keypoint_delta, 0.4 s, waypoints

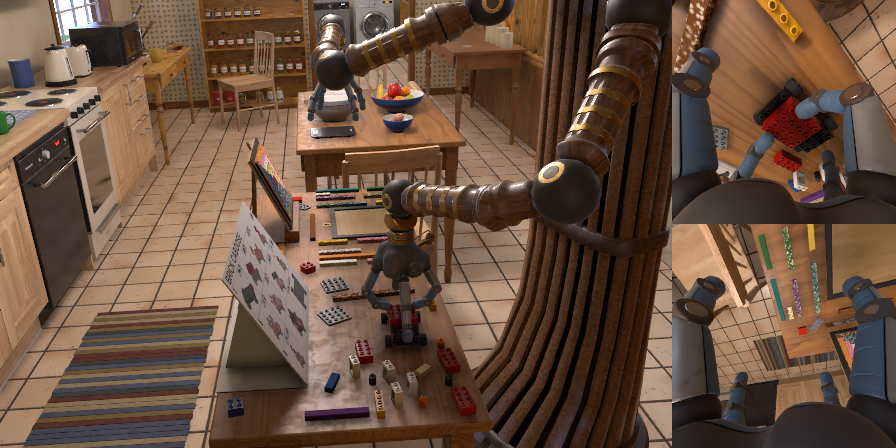R -17 523 2237, 0 100 0, -83 0 -56, 195, tips 0 -110 179, 109 0 179, 0 109 179, -109 0 179. L 122 789 1323, 1 100 0, 100 -1 2, 50, tips 0 35 161, 115 0 177, 0 -35 161, -115 0 177. Base. Camera 1598, -2 39 92, 100 4 0

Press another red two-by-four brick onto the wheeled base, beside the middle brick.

R499500499t500500500i500500500m500500500r500500500 L502513499485500500514500500t500494500i500500500m500509499r500500500 B500500500
